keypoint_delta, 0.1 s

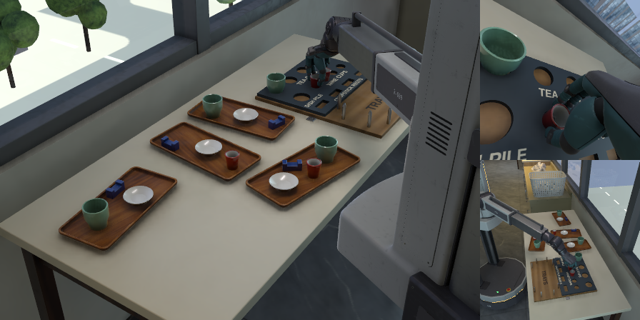R 221 888 1773, 4 100 0, -40 1 92, 31, tips 15 24 122, 24 70 123, 6 70 123, -8 28 65, -17 31 56. Base. Camera 1755, -1 56 83, 100 2 0

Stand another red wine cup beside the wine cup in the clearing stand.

R500500500502500496498500504t500499500i500501500m500501500r500500499l500500501 B500500500
